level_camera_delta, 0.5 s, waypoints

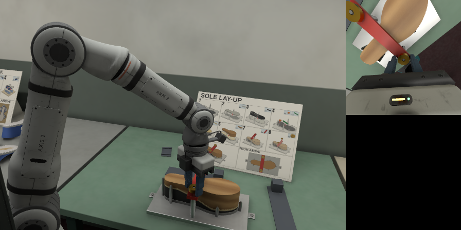R 70 511 688, 0 100 0, 57 -1 -82, 38. Base. Camera 631, 1 38 93, 100 -2 0

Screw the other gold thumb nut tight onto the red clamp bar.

R500499500499370501500
